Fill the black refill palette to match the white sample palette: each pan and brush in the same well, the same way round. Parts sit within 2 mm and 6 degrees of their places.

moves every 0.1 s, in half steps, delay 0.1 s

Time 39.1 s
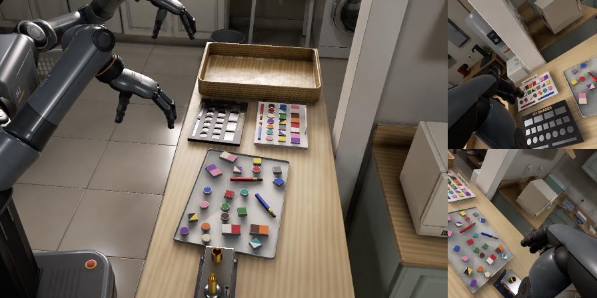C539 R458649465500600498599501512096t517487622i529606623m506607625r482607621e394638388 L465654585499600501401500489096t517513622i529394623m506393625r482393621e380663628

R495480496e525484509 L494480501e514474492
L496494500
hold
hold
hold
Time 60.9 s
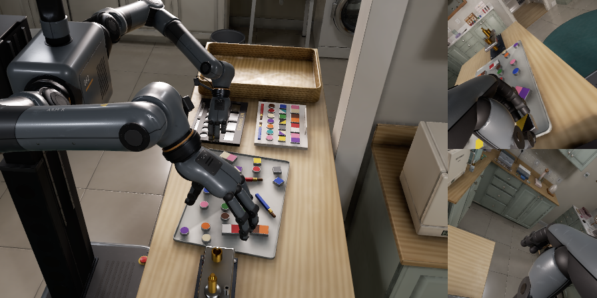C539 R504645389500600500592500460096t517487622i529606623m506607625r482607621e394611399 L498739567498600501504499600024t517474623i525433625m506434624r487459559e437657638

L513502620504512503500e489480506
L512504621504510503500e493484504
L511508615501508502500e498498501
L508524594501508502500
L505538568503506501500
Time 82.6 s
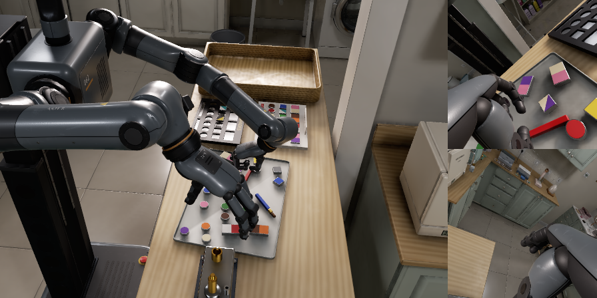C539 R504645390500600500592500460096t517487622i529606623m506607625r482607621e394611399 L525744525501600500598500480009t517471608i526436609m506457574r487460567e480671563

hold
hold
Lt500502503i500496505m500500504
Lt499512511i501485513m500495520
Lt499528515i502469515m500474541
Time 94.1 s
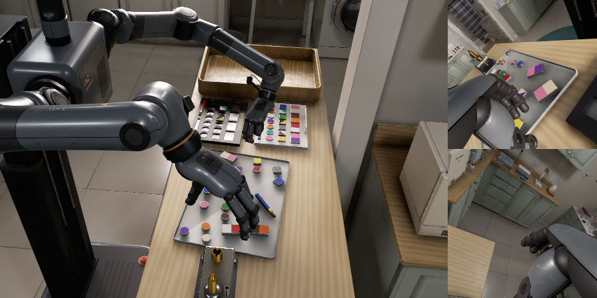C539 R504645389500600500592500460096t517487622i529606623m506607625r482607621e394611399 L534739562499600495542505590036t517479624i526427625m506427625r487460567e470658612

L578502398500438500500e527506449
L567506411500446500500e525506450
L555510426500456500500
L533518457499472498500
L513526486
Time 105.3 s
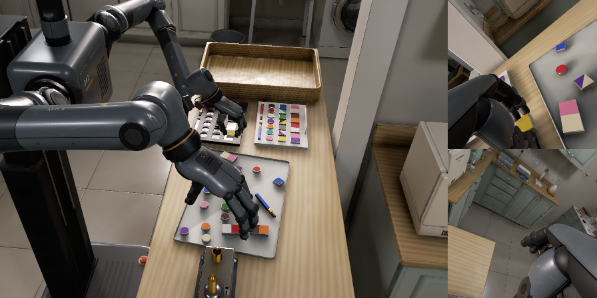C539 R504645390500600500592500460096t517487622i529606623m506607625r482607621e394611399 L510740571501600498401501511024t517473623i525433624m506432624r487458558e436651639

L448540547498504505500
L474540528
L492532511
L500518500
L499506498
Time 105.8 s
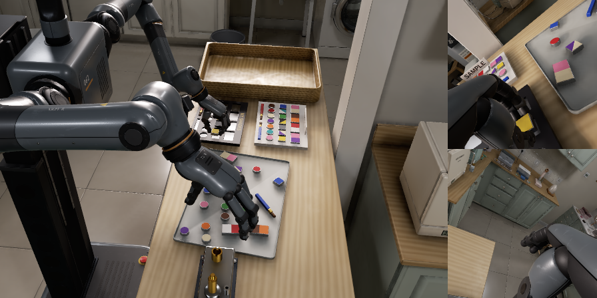C539 R504645390500600500592500460096t517487622i529606623m506607625r482607621e394611399 L498748582498600496401498514024t517473623i525433624m506432624r487458558e427647642

hold
hold
L499502503500502500500
L500506504
L502506504
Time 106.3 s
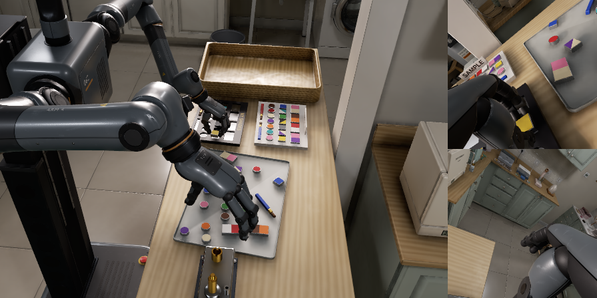C539 R504645389500600500592500460096t517487622i529606623m506607625r482607621e394611399 L498749581498600496401498514024t517473623i525433624m506432624r487458558e428647642

L504506503
L504504503
L503504501t501496500i500502500m500502500
L502502499504500500500t500499500i500501500m500501500
L502502499508500498500t500500499i500499500m500499500
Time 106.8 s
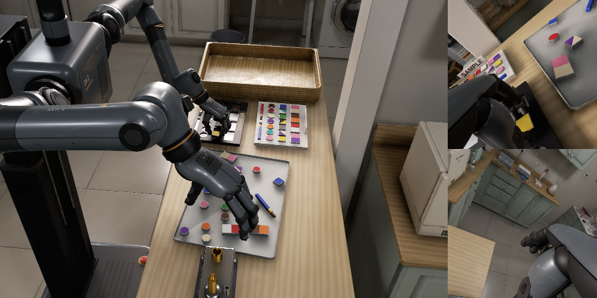C539 R504645389500600500592500460096t517487622i529606623m506607625r482607621e394611399 L498751582498600496401498515025t517474623i525433625m506432624r487458558e428648642

Lt500501500i500498500m500498500
Lt500502500i500498500m500498500
Lt500502500i500497500m500497500
Lm500498500
Li500498500
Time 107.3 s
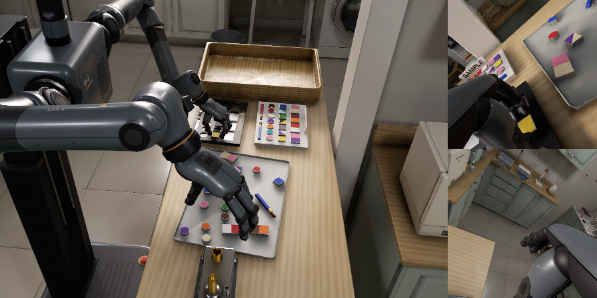C539 R504645389500600500592500460096t517487622i529606623m506607625r482607621e394611399 L499751582499600500401499515029t517476623i526431625m506430625r487458558e428649642

L500498500i500498500
L500488500
L500478500r500501502
L499484498t500501500r500501505
L500494500r500501506
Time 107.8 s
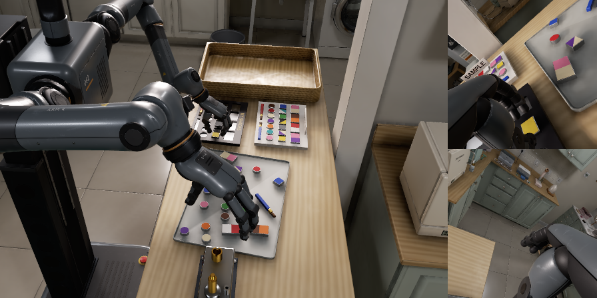C539 R504645389500600500592500460096t517487622i529606623m506607625r482607621e394611399 L499748582499600500401499515032t517477623i526428625m506429625r487459559e428647642

Lr500501505
L500500500r500500504
L499496498t500499501i500502500m500503500
L502478492500498500500t500497501i500505500m500505500
L511458478500496500500t500496500m500505500
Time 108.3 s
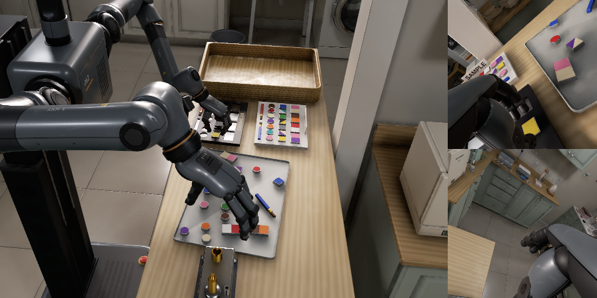C539 R504645390500600500592500460096t517487622i529606623m506607625r482607621e394611399 L499747582499600500401499514031t517477623i526429625m506430625r487460566e428647642

L527460442500488500500t500495500i500505500m500504500
L544474405502480499500t500497500i500501500m500501500e575556475
L552488387503476501500t501494499i500502500m500502499r500500498
L557496384500476500500t501500500i500499500m500501500r500500501
L554500382500476500500t500497499i500502499m500502499r500501500
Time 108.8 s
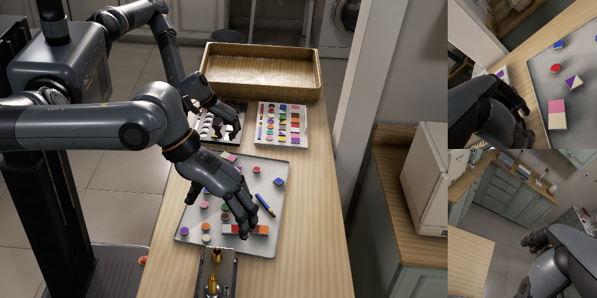C539 R504645390500600500592500460096t517487622i529606623m506607625r482607621e394611399 L509740561498600500400498499019t517471623i525434625m506435624r487459566e441656637

L552498383502474499500t500501500i500501500m500500501r500500501e597572406
L552498383501474497500t500498500i500502500m500501500e590558394
L553500384499476498500t500495499i500502500m500502499r500500497e576550385
L553500384499476498500i500503500e565540378
L553498384501476497500t500502500i500499500m500499500r500500501e556530369
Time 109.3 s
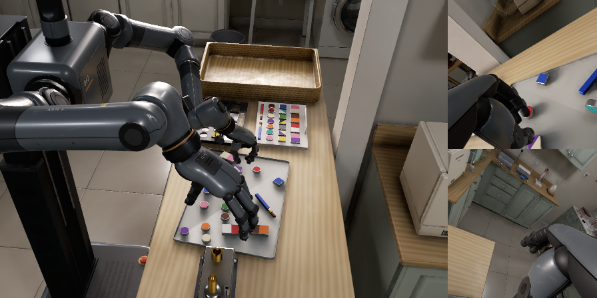C539 R504645389500600500592500460096t517487622i529606623m506607625r482607621e394611399 L524740529499600500403499475014t517468623i525436624m506437624r487460565e466674610

L553500384501476497500t500504501m500498501e543520362
L550502388499476498500e531510360
L545506400499480498500
L536512421499484498500
L522520456499490498500t500501500
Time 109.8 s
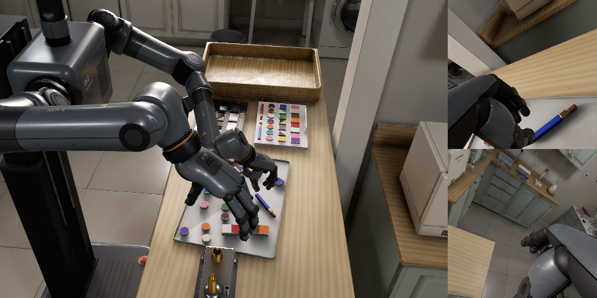C539 R504645389500600500592500460096t517487622i529606623m506607625r482607621e394611399 L537741499499600501410500456018t517470623i525435624m506436624r487460567e477679573

L510524485
L504516503
L500506504
hold
hold
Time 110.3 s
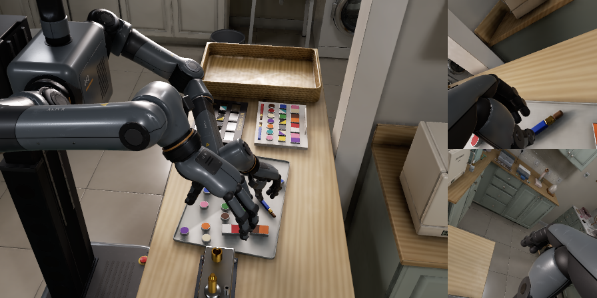C539 R504645390500600500592500460096t517487622i529606623m506607625r482607621e394611399 L539744496500600501412500453019t517471623i525435624m506436624r487460567e476680563

L502520499
L504538500t500498500i500502500m500502500
L503540501i500501500m500501500
L501532502t500495499i500501499m500502499r500500497
L500520500t500497500i500503500m500504500r500501500
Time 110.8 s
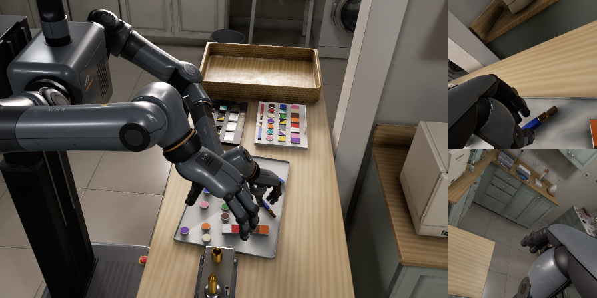C539 R504645389500600500592500460096t517487622i529606623m506607625r482607621e394611399 L540752495500600501412500453016t517469623i525436624m506437624r487460567e474682561

L500508500t500497501r500500501
Lt500498501m500504501
Lt500497500i500504500m500504500
Lt500499500i500504500m500501500
Lt499500500i500504500m500499500
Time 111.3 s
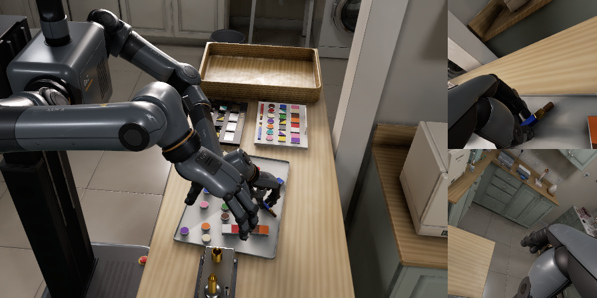C539 R504645389500600500592500460096t517487622i529606623m506607625r482607621e394611399 L540753495500600500412500453009t517466624i525440624m506442625r487460567e473683561

Lt500497499i500500499m500502499r500500499
Lt500492498i500501499m500504499r500500497
L500500500
L501486502i500502500r500500497
L499470503500502500500t501494498i500503499m500504498r500500497e511484517
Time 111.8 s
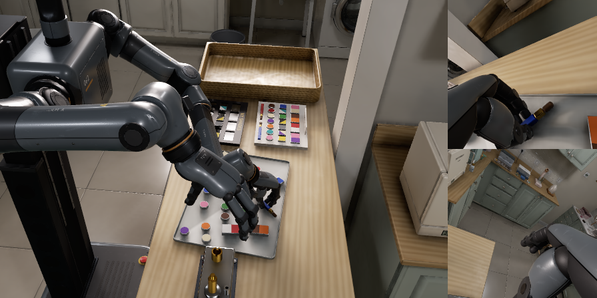C539 R504645389500600500592500460096t517487622i529606623m506607625r482607621e394611399 L540753495500600501412500453007t517464624i525440624m506442625r487460564e473683561

L494448510500512500500r500500497
L487436523501524502500r500500497
L480448538501540502500
L472470552500554504500m500503499r500499498
L466488559500562504500e492472618
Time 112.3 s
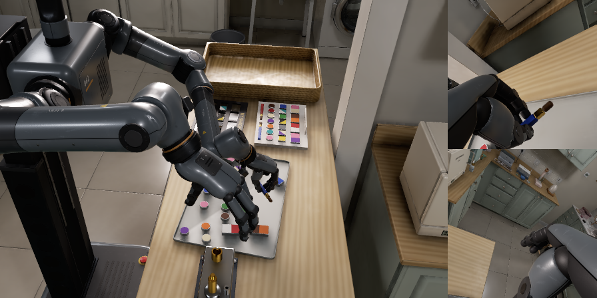C539 R504645389500600500592500460096t517487622i529606623m506607625r482607621e394611399 L536740501499600501403500475007t517465623i525440624m506442625r487459560e477678575

L466496559500564504500
L465500558500564504500r500499498
L467500557500564504500
L467500557501562506500e471452584
L465502558499562507500
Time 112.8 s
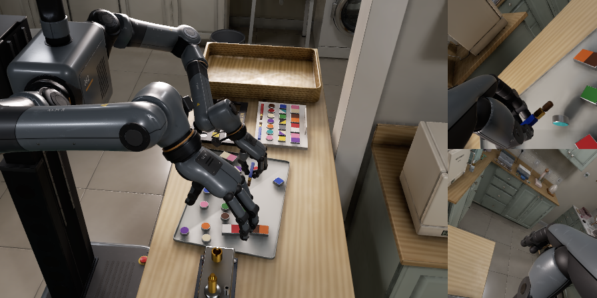C539 R504645389500600500592500460096t517487622i529606623m506607625r482607621e394611399 L527739517497600503406496533007t517465623i525440624m506442625r487458558e471671604

L465500558498564505500
L466500559498564505500
L468502558499564507500
L467502557498562508500
L468500554498560508500
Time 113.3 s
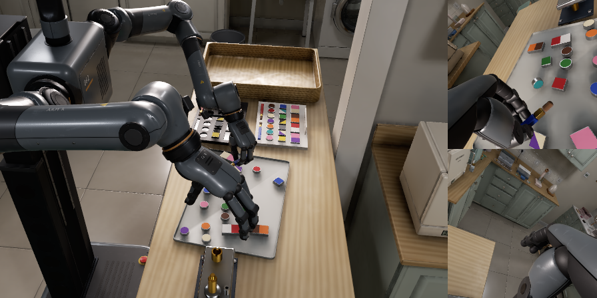C539 R504645390500600500592500460096t517487622i529606623m506607625r482607621e394611399 L517740533494600505441492581007t517465623i525440624m506442625r487458558e464655620

L471500555499558507500
L471500555498558508500
L469500556496562509500
L466498555496564509500
L465498558496564509500
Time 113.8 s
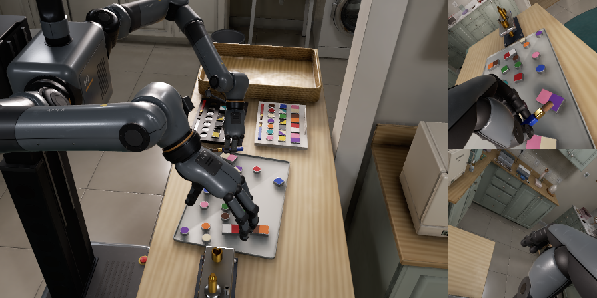C539 R504645389500600500592500460096t517487622i529606623m506607625r482607621e394611399 L509740549492599507494493600007t517465623i525440624m506442625r487458558e461645624

L465500558496564509500
L467500557496562509500e504508495
L467500557496562509500e506504494
L467500557496562509500e506506494
L467502557497564511500e506508494
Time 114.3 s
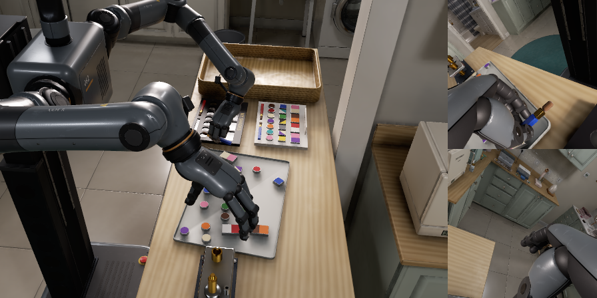C539 R504645389500600500592500460096t517487622i529606623m506607625r482607621e394611399 L499739564490599508551498586007t517465623i525440624m506442625r487458558e459648626

L467502557497564511500e506508494
L467502557495562512500e506504494
L466502559495562512500
L468500558494562510500
L465502558494562510500
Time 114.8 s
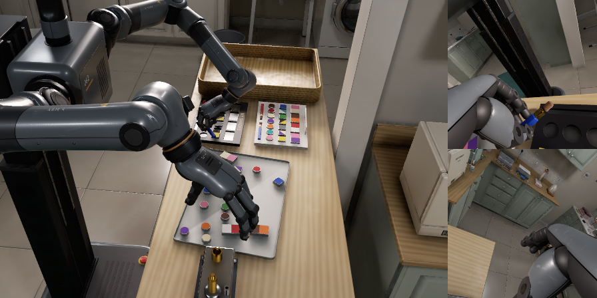C539 R504645389500600500592500460096t517487622i529606623m506607625r482607621e394611399 L490739580486599510590508543007t517465623i525440624m506442625r487458558e460649625

L465502558494562510500
L467504557494562510500
L471516550496554509500e494500506
L476530543498544508500e498508501
L487534526498528505500e504514495
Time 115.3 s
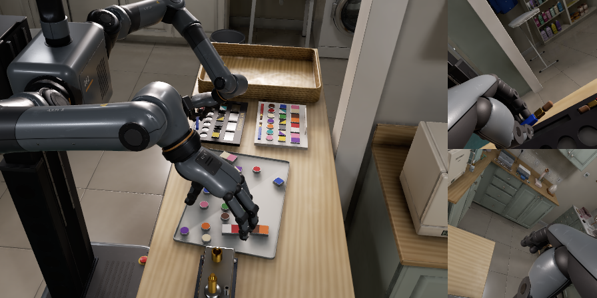C539 R504645390500600500592500460096t517487622i529606623m506607625r482607621e394611399 L481742595484598512598518490007t517465623i525440624m506442625r487458558e458649627

L496532509499512503500
L499522503
hold
hold
L499504498496500500500
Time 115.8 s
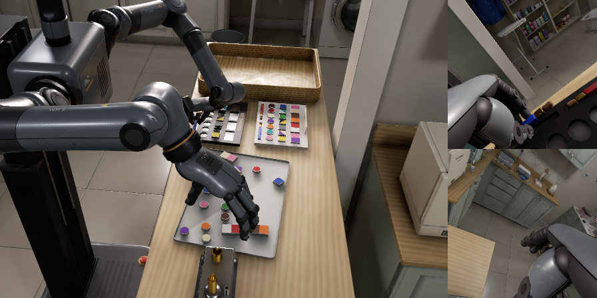C539 R504645389500600500592500460096t517487622i529606623m506607625r482607621e394611399 L480747597483598513596520481007t517465623i525440624m506442625r487458558e458652626

L497510499491500500500t500495499m500504498
L498510501493500499500
L500508500
L504504498
L505502497
